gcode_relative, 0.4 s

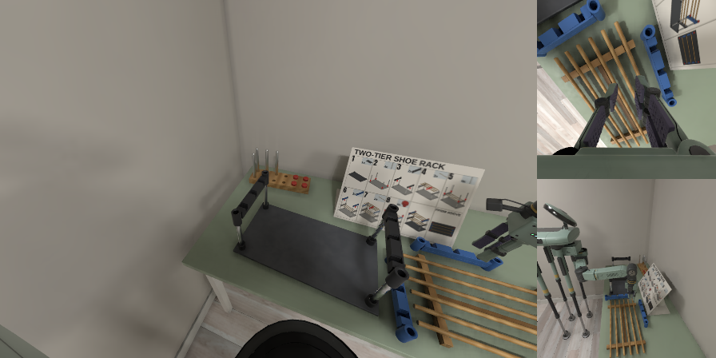R 663 -430 176, 2 6 -100, 90 -43 -1, 28. Base. Camera 236 29 625, 72 26 -64, 34 -94 0

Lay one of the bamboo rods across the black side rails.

G91 G1 X14.1 Y-55.6 Z-22.6 A-1.7 B0.8 C15.4 S27.7
